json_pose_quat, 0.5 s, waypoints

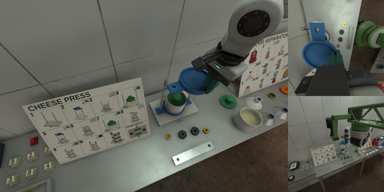R 682 -119 315, 0 0 -100, -98 -20 0, 5. Base. Camera 508 169 668, 52 -20 -83, -36 -93 0
{"arm": {"position": [0.682, -0.119, 0.315], "rotation": [0.001, -0.773, 0.634, 0.000], "gripper": 0.005}, "base": [0.000, 0.000, 0.000]}

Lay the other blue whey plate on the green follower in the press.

{"arm": {"position": [0.736, -0.120, 0.307], "rotation": [0.006, -0.773, 0.634, -0.003], "gripper": 0.000}}
